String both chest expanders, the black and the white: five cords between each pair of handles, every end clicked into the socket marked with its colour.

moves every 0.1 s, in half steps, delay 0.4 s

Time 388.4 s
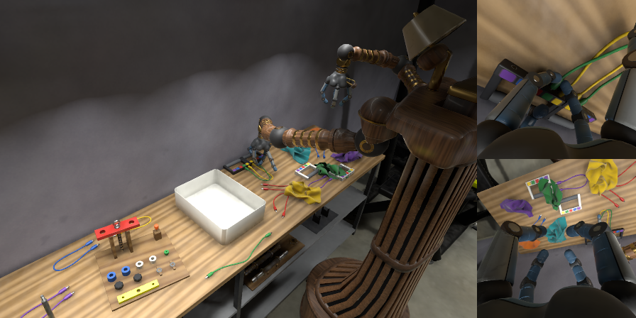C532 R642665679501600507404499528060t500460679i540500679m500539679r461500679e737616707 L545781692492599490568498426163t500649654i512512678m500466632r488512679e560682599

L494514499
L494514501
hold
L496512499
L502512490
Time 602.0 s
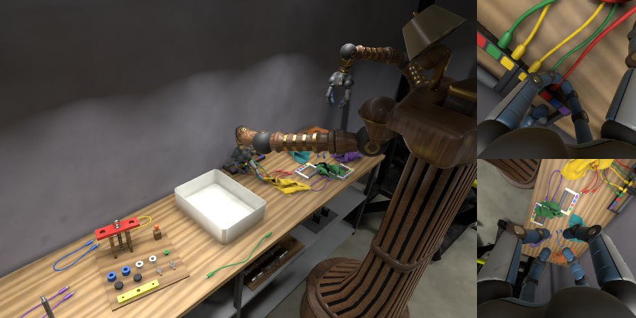C532 R644664673500600500459500591044t500468678i531500679m500531678r468500679e742610706 L522781669510599509569499428162t500647655i510512678m500466632r486512680e537673568

L504502497500500500500
hold
hold
Li506500500r492497501
Li508500501r492496501
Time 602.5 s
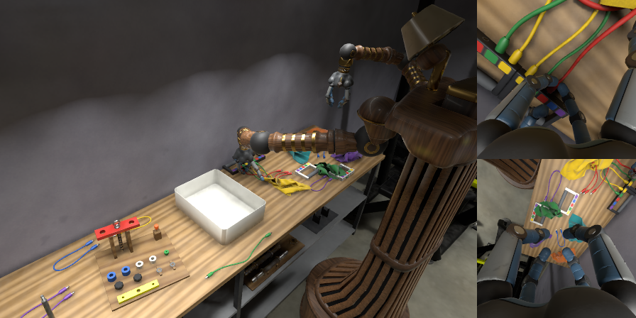C532 R644664673500600500459500591044t500468678i531500679m500531678r468500679e742610706 L524781667509599509569500428162t500647655i510501678m500466632r486502681e535671565

Lr492494501
Li508500501r492494500
Li508499501r492495500
Lr494498499
Li505498503r499503500
Li498497502r505508500
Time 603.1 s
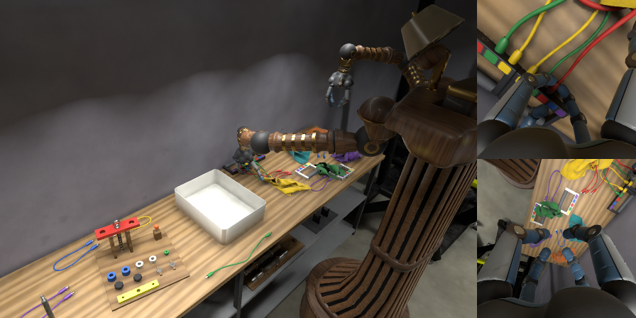C532 R644664673500600500459500591044t500468678i531500679m500531678r468500679e742610705 L524781667509599509569500428162t500647655i514501678m500466632r483500680e535671565

Li492497499r508511499
Li492496499r508507499
Li492497499r504499500
Li495499499r500495501
Li498500500r498493500
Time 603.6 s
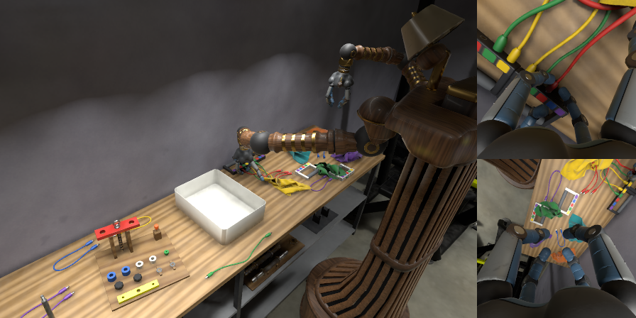C532 R644664673500600500459500591044t500468678i531500679m500531678r468500679e742610705 L524781667509599509569500428162t500647655i518501678m500466632r478499679e535671565

Li501501499r497491500
L501500494i507502500r498490499
L507500491i508502501
L509498491i508502500r500498499
L511498492500498500500i501500500r500506500
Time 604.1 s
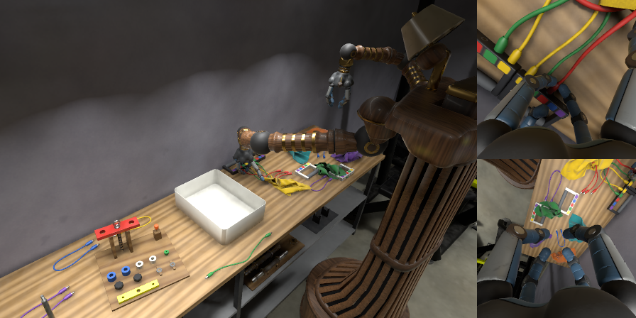C532 R644664673500600500459500591044t500468678i531500679m500531678r468500679e742610705 L525781667509599509569500428162t500647655i511500678m500466632r483502679e535671565

Li498499500r501509501
Li496499501r501506501
hold
Lr500501501
Li490499497
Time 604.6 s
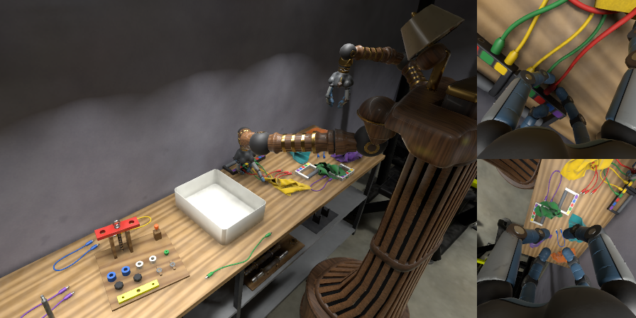C532 R644664673500600500459500591044t500468678i531500679m500531678r468500679e742610705 L526781665509599509570500429162t500647655i519502678m500466632r482494678e534671563

Li490499497r508500499
hold
Li493500497r508499499
Li490499495r509499498
Li486499492r510499496
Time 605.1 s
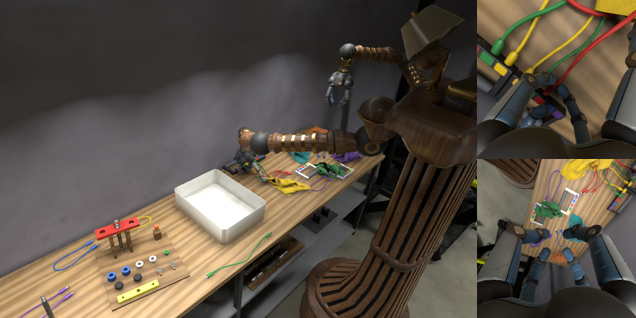C532 R644664673500600500459500591044t500468678i531500679m500531678r468500679e742610705 L526781665509599509570500429162t500647655i513501678m500466632r483500679e534671563

Li484499490r509499496
hold
hold
Li484500490
hold
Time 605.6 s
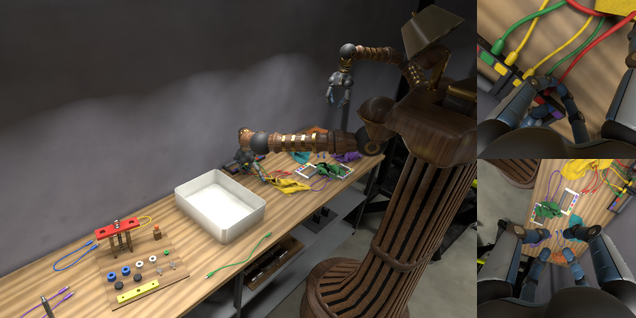C532 R644664673500600500459500591044t500468678i531500679m500531678r468500679e742610705 L526781665509599509570500429162t500647655i510500679m500466632r488500680e534671563

hold
L498500502
L495500505
L491498507500502500500
L489498508i484496490
Li484493490
Li484488489
hold
Li484488489
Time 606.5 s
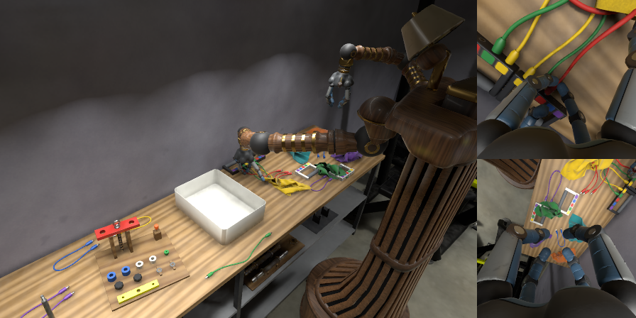C532 R644664673500600500459500591044t500468678i531500679m500531678r468500679e742610705 L525781666510599509570500428162t500647655i510503678m500466632r488504680e535671564

Li484488489
Li485492490r514495492
Li484495489r517495490
hold
hold
Lr516494491
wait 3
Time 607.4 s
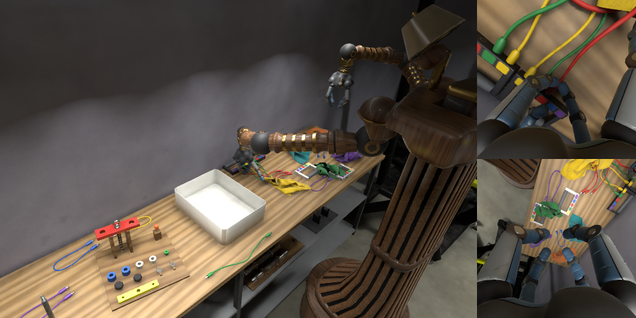C532 R644664673500600500459500591044t500468678i531500679m500531678r468500679e742610705 L525781666510599508569499428162t500647655i508502677m500466632r488506680e535671565

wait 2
L498498498501500504500
L501498496499500504500
L502500498493498507500
L502500500490498512500
L502498502490500514500
L501498504490500514500
L495500505
L489498506r516496491e510498525
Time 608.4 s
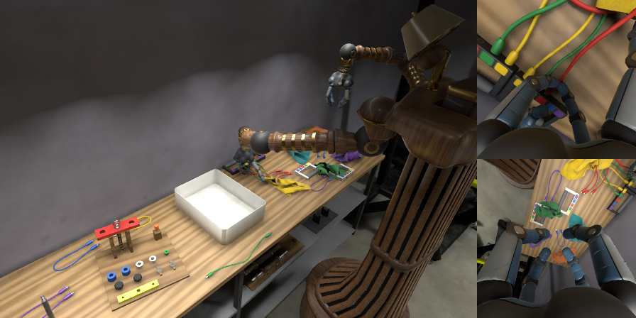C532 R644664673500600500459500591044t500468678i531500679m500531678r468500679e742610705 L525781666507600506569500428162t500647655i508500677m500466632r488503680e535670566

L488498504
L490498503500500502500r516493491
Li485493490
hold
hold
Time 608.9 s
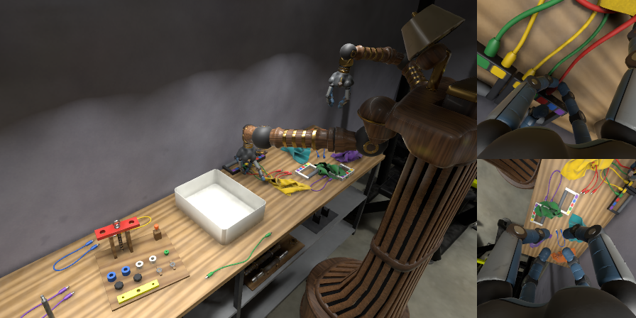C532 R644664673500600500459500591044t500468678i531500679m500531678r468500679e742610705 L525781666499600499569500428162t500647655i508502677m500466632r488505680e537667572

L488500504
L485500506
L483500509
L481500509
L481500509
hold
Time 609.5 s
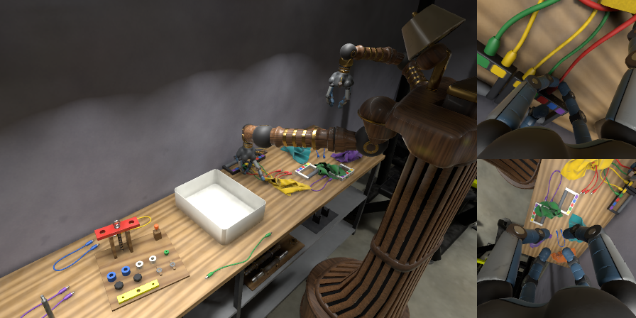C532 R644664673500600500459500591044t500468678i531500679m500531678r468500679e742610705 L525781667499600499569500428162t500647655i508503677m500466632r488506680e538667573

hold
L481498507
L477498509
L475498510
L477500509
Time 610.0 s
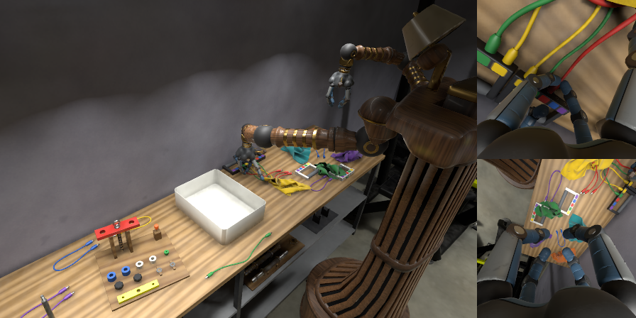C532 R644664673500600500459500591044t500468678i531500679m500531678r468500679e742610705 L524781667500600498569499428162t500647655i508507676m500466632r488510680e538668574

hold
hold
hold
L483500507
hold
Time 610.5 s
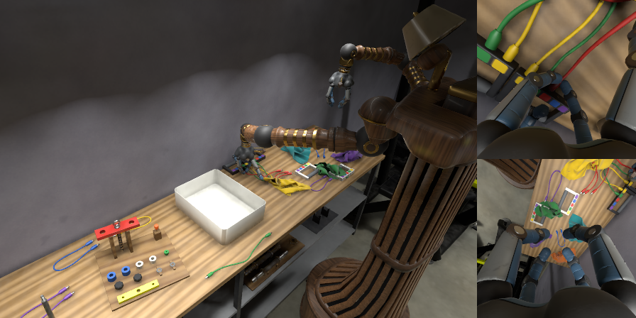C532 R645664673500600500459500591044t500468678i531500679m500531678r468500679e742610705 L523781668500600498569499428162t500647655i510512677m500466632r488511680e539669575

L490498501
L499498494
L507500491
L509498491
L505498493
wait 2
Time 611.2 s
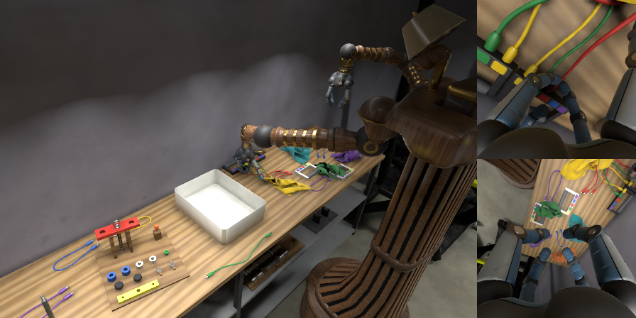C532 R644664674500600500459500591044t500468678i531500679m500531678r468500679e742610706 L524781667499600498569499428162t500647655i510508677m500466632r487506680e538668574

L498500500
Li506500500r501500500
Li508500501r500501500
hold
Li508500500r501499499
Li508499500r502498499
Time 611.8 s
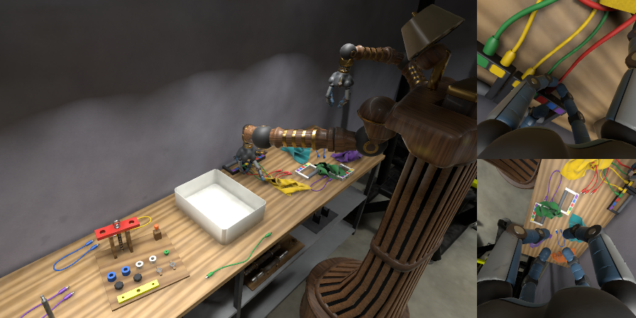C532 R644664673500600500459500591044t500468678i531500679m500531678r468500679e742610706 L525781666499600499569500428162t500647655i509501677m500466632r487499681e537668572

Li508498500r502497499
Li508496502r501499500
Li507495505r499500500
Li499495502
Li493494500r499501500
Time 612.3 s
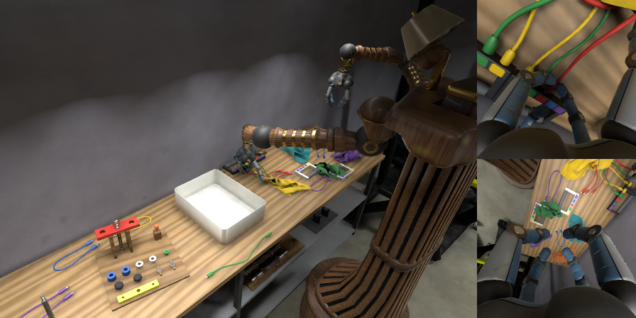C532 R644664673500600500459500591044t500468678i531500679m500531678r468500679e742610705 L524781666499600499569500428162t500647655i517503675m500466632r488499680e537668572

Li492494499
Li492496499
Li496498500
Li499499500r501500501
L501500494502500498500i503501500r503501500
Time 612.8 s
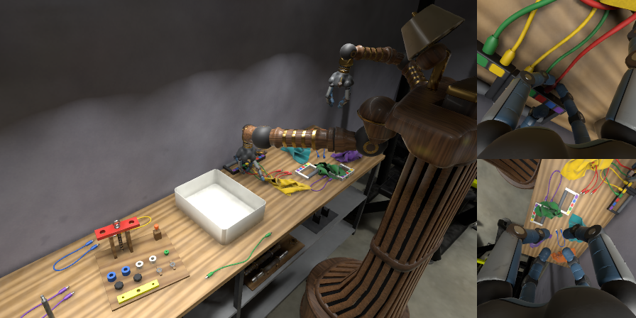C532 R644664673500600500459500591044t500468678i531500679m500531678r468500679e742610705 L525781666499600499569500428162t500647655i516500676m500466632r487499680e537668572

L503500492503498495500i507502500r504501500
L502500490509498491500i508503500r505501498e494508475
L504500489514498486500i507503500r503501498e491514465
L504500489514498486500i500501500r500501499
L503500492511500490500i497499500r495500500
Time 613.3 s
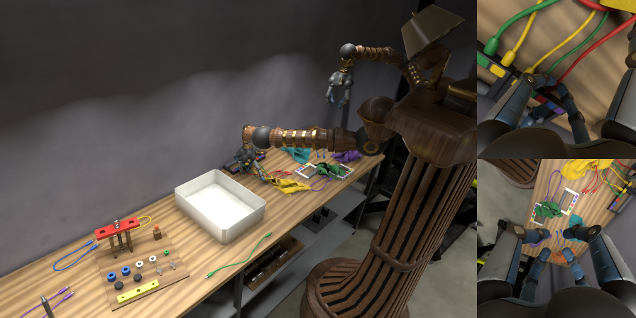C532 R644664674500600500459500591044t500468678i531500679m500531678r468500679e742610705 L525781666500600500569500428162t500647655i515500677m500466632r487499681e537668571

L501500496507500495500i496498501r494500501
L502498500r492499501
Lr492499501
Lr491499501
Lr491499503
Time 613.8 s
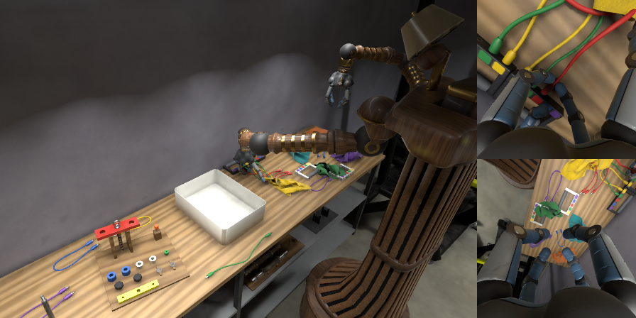C532 R644664673500600500459500591044t500468678i531500679m500531678r468500679e742610705 L526782664510599510570501429162t500647655i519502677m500466632r490500679e534670562

Lr493500504
Lr501500502
Lr507500499
Lr508501499
Lr508501499
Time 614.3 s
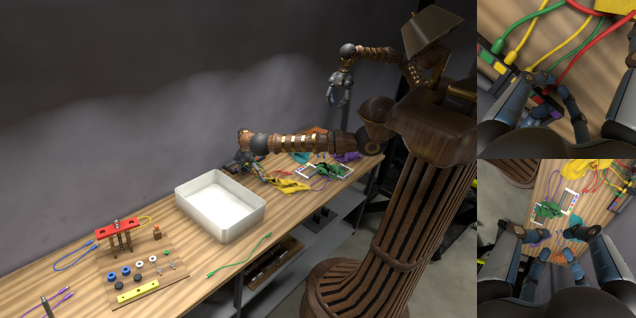C532 R644664673500600500459500591044t500468678i531500679m500531678r468500679e742610705 L526781665510599511571501429162t500647655i518501678m500466632r483499679e534671561

Lr504501500
Lr498501501
Li492499499r505500496
Lr505500496
Li492499499r505500496
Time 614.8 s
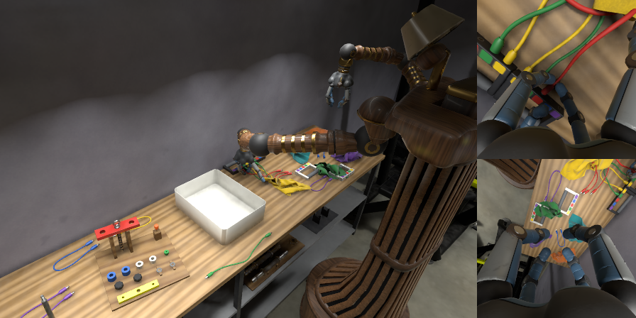C532 R644664673500600500459500591044t500468678i531500679m500531678r468500679e742610705 L525782665510599511571501429162t500647655i518501678m500466632r491500679e534671561

Li491499497r504500497
Lr504500498
Li488499494r504500498
Li486498493
Li485497492
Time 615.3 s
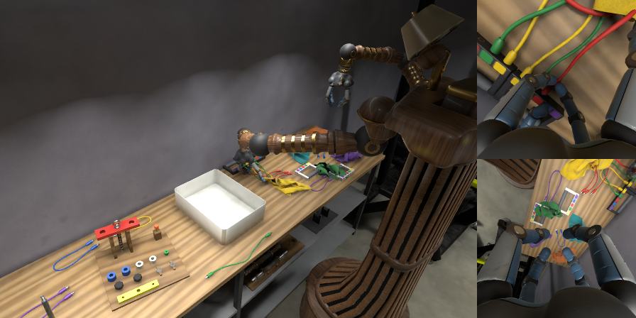C532 R644664673500600500459500591044t500468678i531500679m500531678r468500679e742610705 L526781665510599511571501429162t500647655i513501679m500466632r491500678e534671561

Li484496490
Li483496490r505500497
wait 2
Li483496490
hold
L500498500
L499498504
L497498507
L493498507500500500500i484495490r512500494
L493498507i484493490r515498492
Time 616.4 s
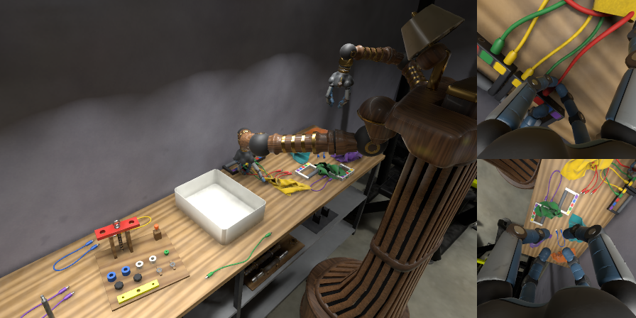C532 R644664673500600500459500591044t500468678i531500679m500531678r468500679e742610705 L526781665510599511570501429162t500647655i509500679m500466632r488500679e534671561

L495498505i484491490r515496491
Li484488490r517493490
Lr517490490
Lr517488489
hold
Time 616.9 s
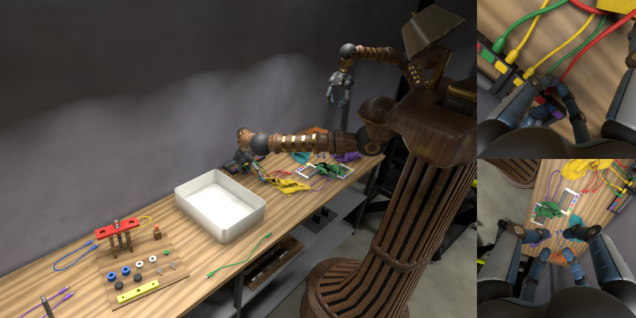C532 R644664673500600500459500591044t500468678i531500679m500531678r468500679e742610705 L525781665511599510570500429162t500647655i509503679m500466632r488503679e535672563

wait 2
L491498509
L488498512
L486496514i495498496r508499496
L484496515i495496496r513496493
Li494491495r516492490
Li488488493r517488490
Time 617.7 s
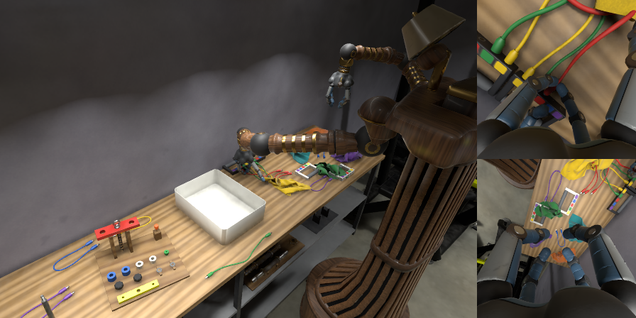C532 R644664673500600500459500591044t500468678i531500679m500531678r468500679e742610705 L525781665511599510570499429162t500647655i509501679m500466632r489501679e535672563

L495498507i483488490
L495498507r516488490
hold
hold
hold
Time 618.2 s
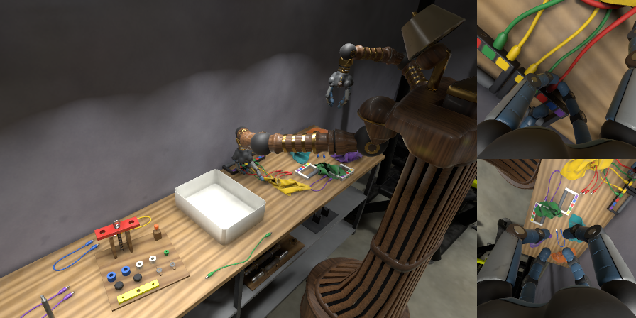C532 R644664673500600500459500591044t500468678i531500679m500531678r468500679e742610706 L524781667511599510570499429162t500647655i512506679m500466632r490506678e535672565

hold
Li488495492r511495493
Li483495490r516495490
hold
Li484493491
hold
Lr515492491
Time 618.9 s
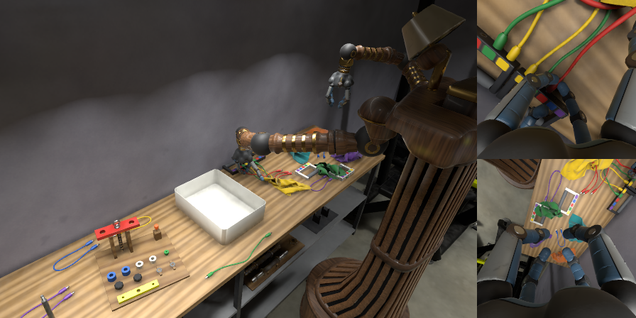C532 R644664673500600500459500591044t500468678i531500679m500531678r468500679e742610706 L524781667511599510570499429162t500647655i512506678m500466632r489506678e535672565

Li484492491
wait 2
L493498507
L489498510
L488498512
L488498514
L488498512
hold
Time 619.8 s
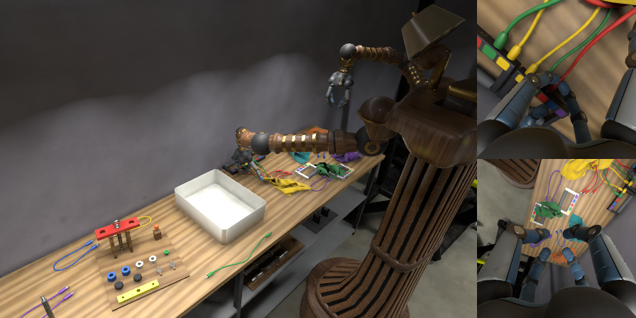C532 R644664673500600500459500591044t500468678i531500679m500531678r468500679e742610706 L523781667511599510570500429162t500647655i512508678m500466632r489508678e536672565

hold
hold
L489498510
L488498512
L488498512
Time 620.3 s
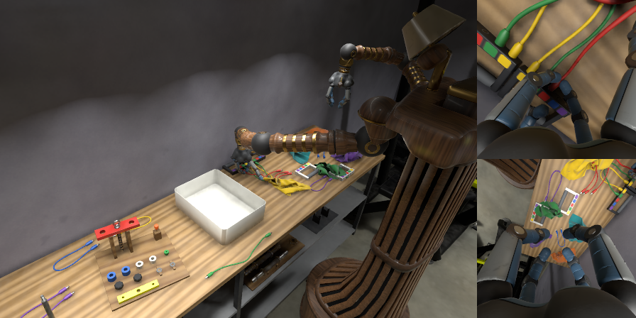C532 R644664673500600500459500591044t500468678i531500679m500531678r468500679e742610706 L522781668511599510570499429162t500647655i512512678m500466632r489511678e536673566

hold
hold
L496498503
L504498497
L509500493e495494495
L511500490i483490491r516491491
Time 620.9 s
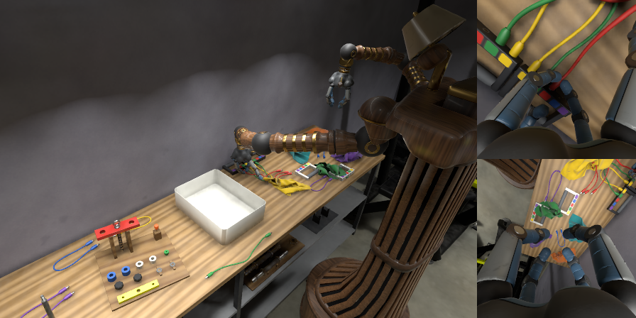C532 R644664673500600500459500591044t500468678i531500679m500531678r468500679e742610706 L522781669511599510570499429162t500647655i512513678m500466632r489513678e537673567

L507500495i483494490r516494490
Li482498489r517498490
L502500500
hold
Li504500500r495500500
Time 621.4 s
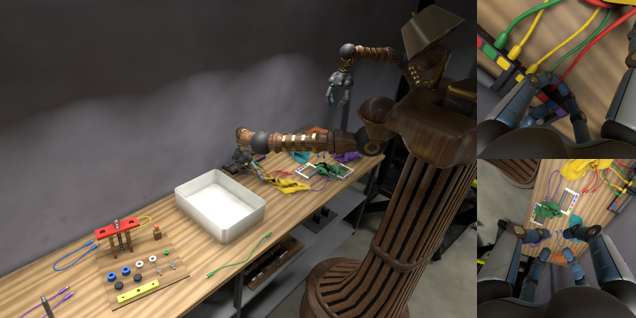C532 R644664674500600500459500591044t500468678i531500679m500531678r468500679e742610706 L524781667510599510570500429162t500647655i512505679m500466632r489504678e535671564

Li507500500r492500501
Li508500501
Li507499501r492500501
Li503499502r498500500
Li499498502r500499500
Li492498499r504499500
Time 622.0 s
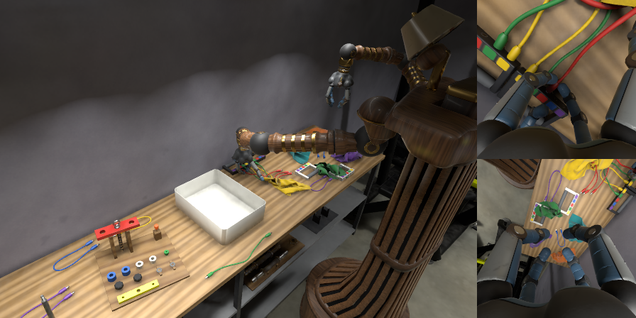C532 R644664673500600500459500591044t500468678i531500679m500531678r468500679e742610705 L524781667510599511570500429162t500647655i516504678m500466632r485504678e535671564

Li492498499r503500500
Li491498498
Li493499498
Li496500498
Li501501498r501500499
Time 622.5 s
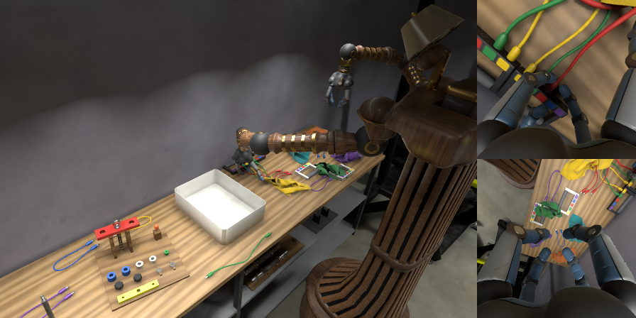C532 R644664673500600500459500591044t500468678i531500679m500531678r468500679e742610705 L524781667510599511570500429162t500647655i515503680m500466632r483503679e535671564

Li508501501
Li508502501r502500498
L505498495i508501501r503500498
L509498493i506500501r501500500
L509496493i502499501r499500501
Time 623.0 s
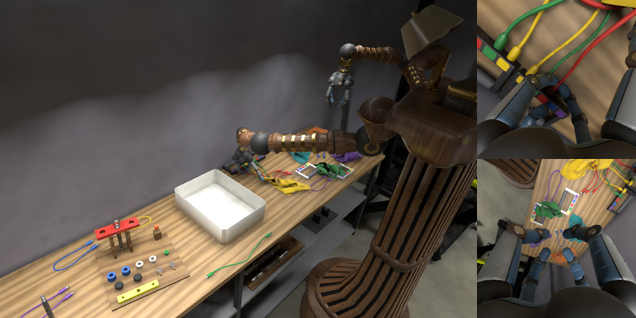C532 R644664673500600500459500591044t500468678i531500679m500531678r468500679e742610705 L524781667510599511570500429162t500647655i512504678m500466632r484503679e535671564

L509496493i497498501r498499501
Li496497500r498498501
Li496497499r498497501
hold
hold
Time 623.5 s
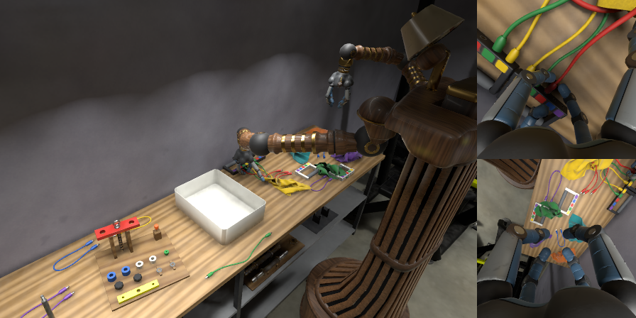C532 R644664673500600500459500591044t500468678i531500679m500531678r468500679e742610705 L525781666510599511570501429162t500647655i520504679m500466632r485503678e534671562

Li499499500
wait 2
L508498497500498500500
L511500494500496500500
L510500497500496500500
hold
Lr499500501
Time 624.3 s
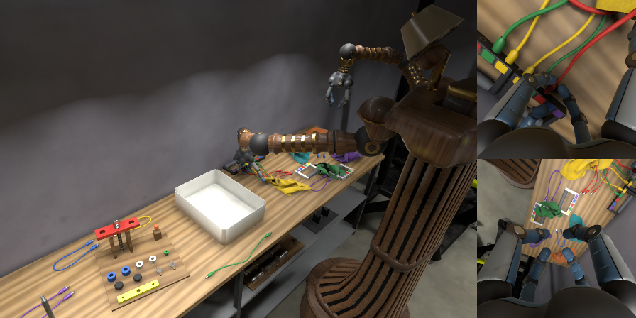C532 R644664673500600500459500591044t500468678i531500679m500531678r468500679e742610705 L525781665510599511570500429162t500647655i515501679m500466632r483500679e534671562

Lr498500501
L502498498i490500497r501500501
Lr508500499
hold
Li496500498
hold
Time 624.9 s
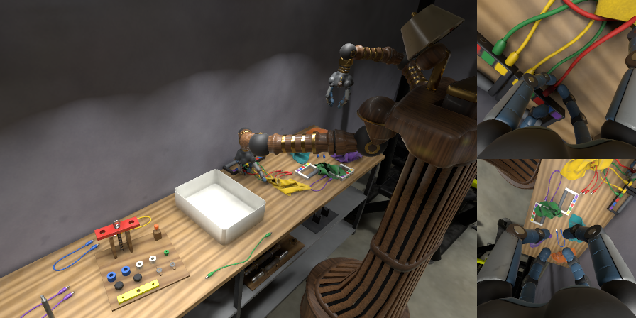C532 R644664673500600500459500591044t500468678i531500679m500531678r468500679e742610705 L527781665510599511572500431162t500647655i515500679m500466632r483500679e534671561

hold
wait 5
L499500504
L497498507
L495498509
L493498509
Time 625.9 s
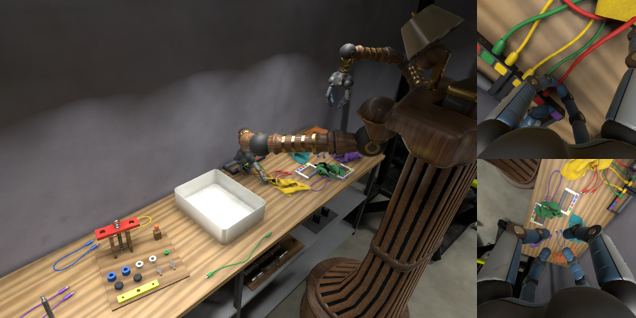C532 R644664673500600500459500591044t500468678i531500679m500531678r468500679e742610705 L527781665510599511572500431162t500647655i510500678m500466632r487500679e534671561

Lr505497498
Li492496495
Li488493493
Li486491491
Li484490489
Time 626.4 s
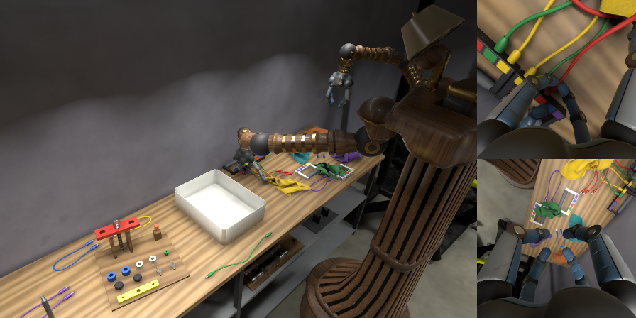C532 R644664673500600500459500591044t500468678i531500679m500531678r468500679e742610705 L526781666511599511572500431162t500647655i510503678m500466632r487504679e535672563

Li484494490r516496491
Li484499489r517496490
hold
hold
Lr516495491
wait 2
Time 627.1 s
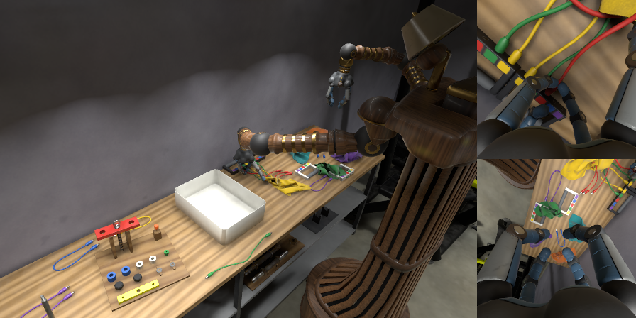C532 R644664673500600500459500591044t500468678i531500679m500531678r468500679e742610705 L526781666511599511572500431162t500647655i508500677m500466632r487504680e535672563

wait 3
L496498503
L493498505
L489498510
L486498512
L484498515
L482498515
L482498513
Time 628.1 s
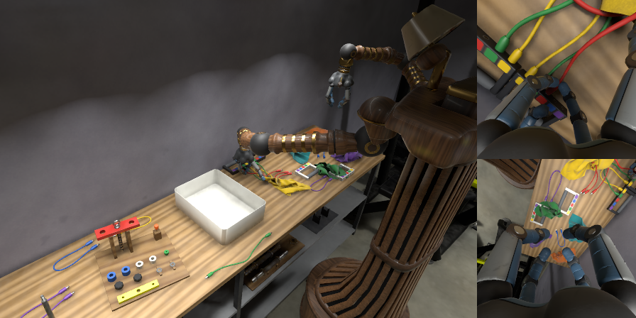C532 R644664673500600500459500591044t500468678i531500679m500531678r468500679e742610705 L525781667511599510572500430162t500647655i508502677m500466632r487507679e535672564

L485498510
hold
hold
hold
L487498508
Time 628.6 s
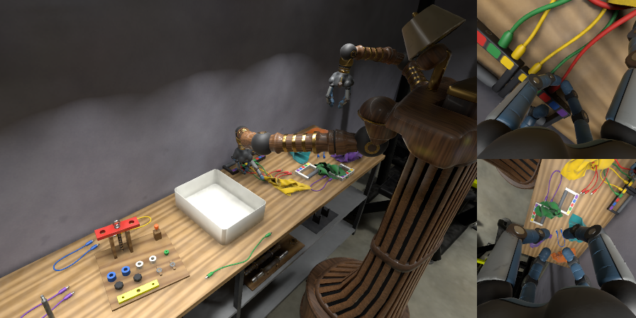C532 R644664673500600500459500591044t500468678i531500679m500531678r468500679e742610705 L523781669511599510572499431162t500647655i508508676m500466632r487513679e536673567

L485500510
L485500510
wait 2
L494498501
L501498494e495494493
L506498489e494492489
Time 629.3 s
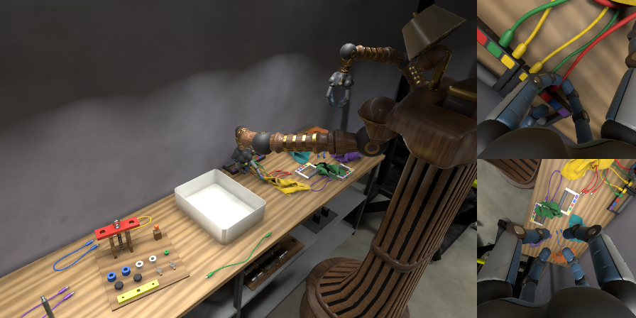C532 R644664673500600500459500591044t500468678i531500679m500531678r468500679e742610705 L523781669511599510572499430162t500647655i507510676m500466632r487515679e537673568

L510498488i484492489r517488491
L507498491i483497489r517492490
Li483500488r518497489
Li482502488r519499489
hold
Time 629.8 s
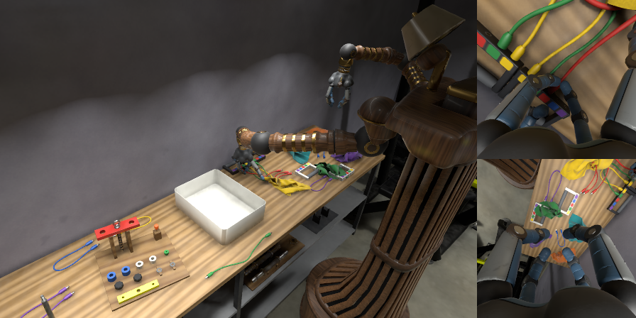C532 R644664674500600500459500591044t500468678i531500679m500531678r468500679e742610706 L524781668511599510572500431162t500647655i507504676m500466632r487509680e535672565

Li505500501r497500500
Li508499501r494499500
Lr492499501
Li508498501r498499500
Li505499502r500499500
Li505500503r503498501
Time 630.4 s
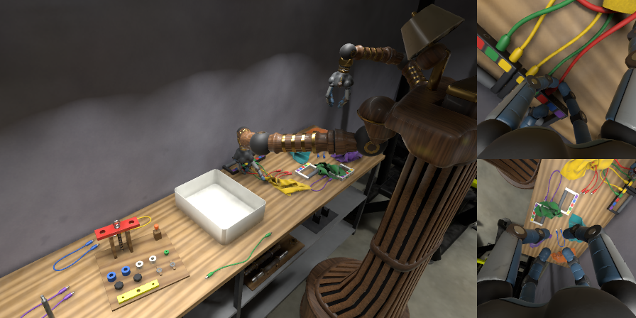C532 R644664673500600500459500591044t500468678i531500679m500531678r468500679e742610706 L525781667510599511572500431162t500647655i509501676m500466632r486506680e535671564

Li501500502r504497501
Li497501501r503499500
Li495501500
L502500500i494501499r500501499
Li498500499r498501500
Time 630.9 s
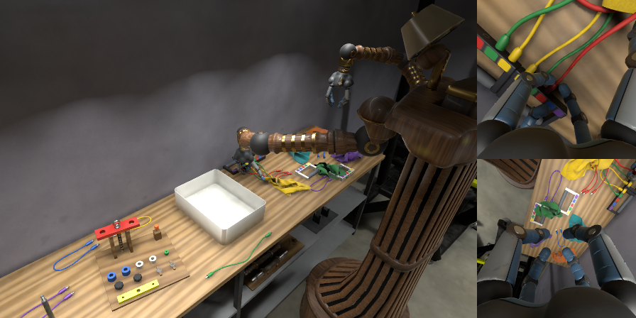C532 R644664673500600500459500591044t500468678i531500679m500531678r468500679e742610705 L525781667510599511572500431162t500647655i516500678m500466632r484504680e535671563

Li500499498r497501500
Li504498499r496502500
Li506498500r495502501
L503498495i504499501r498501501
L507498495i503500502r500499501
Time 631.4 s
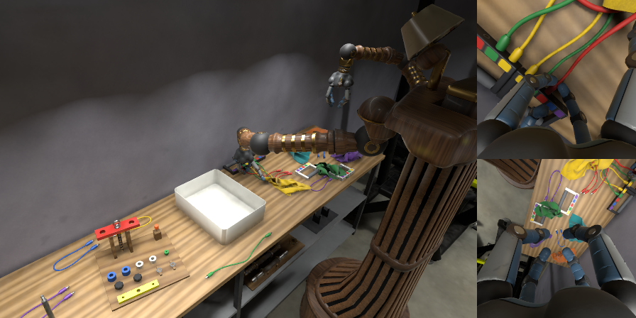C532 R644664673500600500459500591044t500468678i531500679m500531678r468500679e742610705 L525781667510599511572500431162t500647655i512501678m500466632r486503679e535671564

L509498493i500501502r502499501
L509498493i498502501r502499501
Lr502499501
Li498500499r501500500
Lr500501500
